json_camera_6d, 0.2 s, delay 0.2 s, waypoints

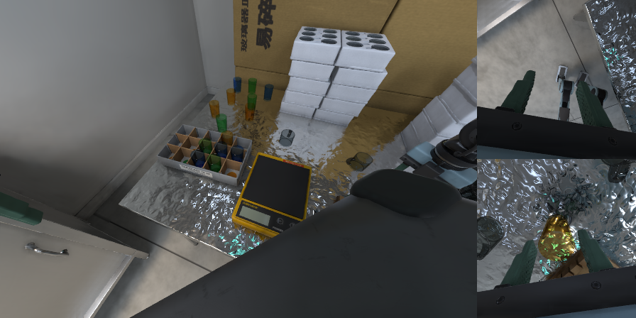R 467 74 452, -1 61 80, 45 71 -54, 57. L -355 102 240, -1 63 78, 89 -35 29, 57. Base. Head -26 52. Camera 473, 0 -62 -79
{"right": {"position": [0.467, 0.074, 0.452], "rotation": [0.891, -0.358, 0.279, 0.454, 0.710, -0.538], "gripper": 0.057}, "left": {"position": [-0.355, 0.102, 0.240], "rotation": [-0.456, -0.695, 0.556, 0.890, -0.350, 0.292], "gripper": 0.057}, "base": [0.000, 0.000, 0.000], "head": [-0.449, 0.905]}

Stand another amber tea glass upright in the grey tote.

{"right": {"position": [0.467, 0.074, 0.451], "rotation": [0.887, -0.362, 0.287, 0.462, 0.709, -0.533], "gripper": 0.033}, "left": {"position": [-0.355, 0.102, 0.240], "rotation": [-0.450, -0.700, 0.555, 0.893, -0.347, 0.286], "gripper": 0.057}, "base": [0.000, 0.000, 0.000], "head": [-0.448, 0.904]}
